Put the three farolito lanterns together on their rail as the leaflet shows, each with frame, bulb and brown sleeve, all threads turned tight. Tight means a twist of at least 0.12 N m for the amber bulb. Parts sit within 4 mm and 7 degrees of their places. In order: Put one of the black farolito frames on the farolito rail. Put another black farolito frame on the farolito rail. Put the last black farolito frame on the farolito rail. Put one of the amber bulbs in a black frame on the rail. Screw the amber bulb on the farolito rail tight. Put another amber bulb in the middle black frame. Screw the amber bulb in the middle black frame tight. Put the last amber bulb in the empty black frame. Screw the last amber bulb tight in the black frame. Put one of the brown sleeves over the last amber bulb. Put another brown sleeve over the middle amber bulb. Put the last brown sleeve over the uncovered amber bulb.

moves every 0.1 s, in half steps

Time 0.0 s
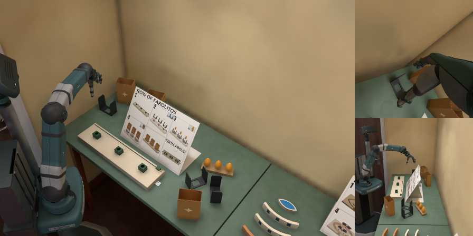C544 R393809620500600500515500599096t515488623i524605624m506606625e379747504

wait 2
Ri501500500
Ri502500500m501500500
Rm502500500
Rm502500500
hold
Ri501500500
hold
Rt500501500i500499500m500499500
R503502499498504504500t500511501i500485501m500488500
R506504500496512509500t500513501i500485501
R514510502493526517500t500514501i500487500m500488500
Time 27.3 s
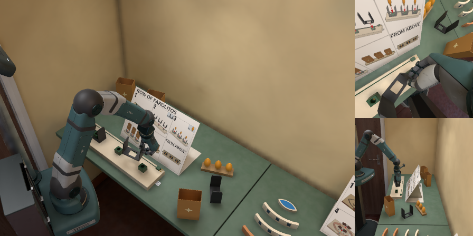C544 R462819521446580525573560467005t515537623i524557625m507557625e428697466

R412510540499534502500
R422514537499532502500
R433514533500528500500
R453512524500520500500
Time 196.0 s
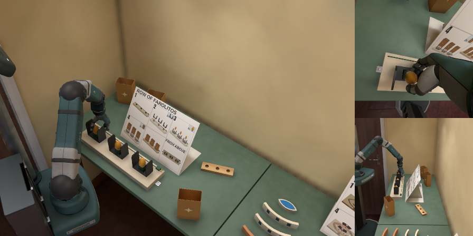C544 R398837568445580476573560533037t511524624i525576626m506574624e404718503

R493502512497392500500
R491500508500388500500
R491500505500386500500m500499500
R490500503500394500500t505499501i499492500m500496501
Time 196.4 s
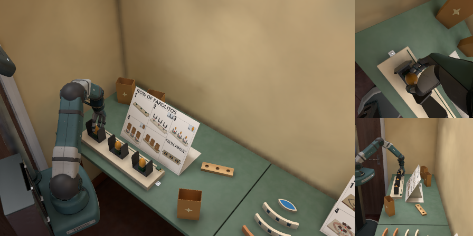C544 R398837569479580443528561575037t510523624i525576626m506574624e403723506

R493500502500432500500i499494500m500501501
Rt504510498i499494498m500497499
R500500497500496500500t502520495i499493498m500493498
R501500498500508500500t501514497i499495499m500496499
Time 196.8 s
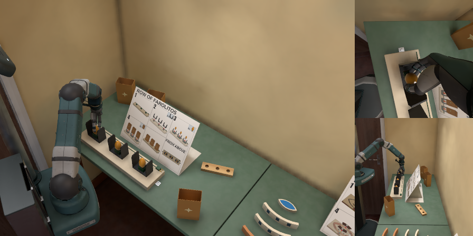C544 R397837569497580439504561579034t515524624i524572625m506573625e401724507

R506500499500546500500t501515496i499493498m500495498
R510500497500588500500t501518495i499491498m500493498
R512498494500610500500t503521494i498490497m500491497
R511498493500614500500t507523493i498489497m500490497
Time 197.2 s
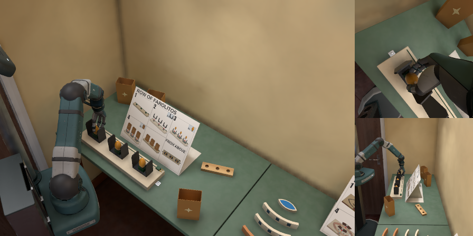C544 R398837569468580449543560567031t509526623i525571625m506573624e403722505

R509500492500616500500t509525492i497487497m500488497
R507500491498608499500t511526492i497486497m499488497
R505498494497570500500t513525492m499488496
R500500497t515525492i497486496
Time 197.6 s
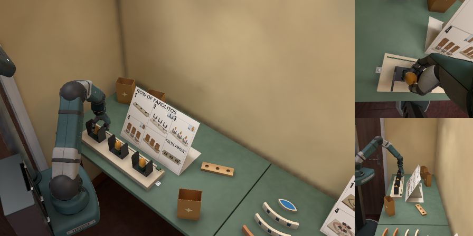C544 R398837568442580482576560524027t505529622i525571625m506570624e404718502

R498500503
R498500503500500500500t517524492i496485496m500491497
hold
hold
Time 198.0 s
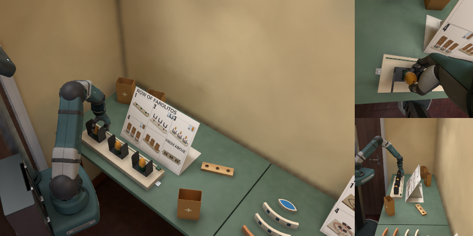C544 R398837568442580483577560522027t505529622i525572625m506570624e404717502

Rt513518495i497488497m500493498
Rt505506499i499496499m500498499
Rt500499500i500501500m500501500
Rt500497500i500503500m500503500
Rt501495500i500504500m500504500
hold
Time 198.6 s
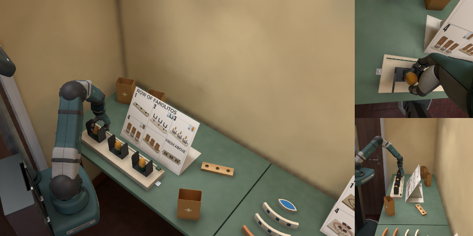C544 R398837568442580483577560522035t504525622i525575625m506574624e404718502

Ri500501500m500502500
Rt503496501i500499500m500500501
R500500500500492500500t506496502i499499500
R499500504500454500500t508496502m501500501
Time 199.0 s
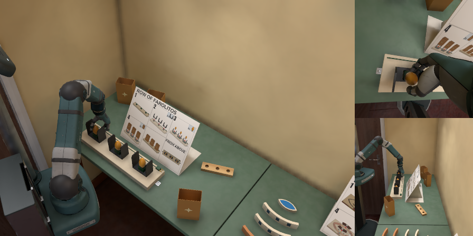C544 R398837568443580482576560523039t507521623i525575625m506575625e404718502

R497502507500414500500
R493502509500392500500t504499500
R491500508500386500500t503499500
R491500505500384500500
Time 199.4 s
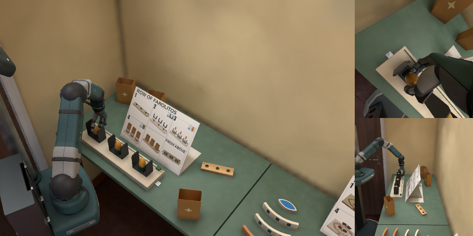C544 R398838569473580446535560571041t514519624i524575625m507575625e403722506

R490500503500394500500t501505500i500494500m500494500
R494500501500432500500t500511500i500488500m500488500
R497498500500474500500t500511500i500488500m500491500
Rt500503500i499498500m500498499
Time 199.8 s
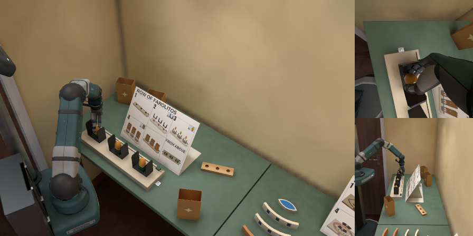C544 R398838569497580440504560580033t515522625i525570626m507571627e402724507

Rt501515496i498494497m500493496
Rt502526491i497488495m499487494
R500500497500508500500t502529490i498485495m499485494
R504498498500546500500t503529490i498483496m499483494
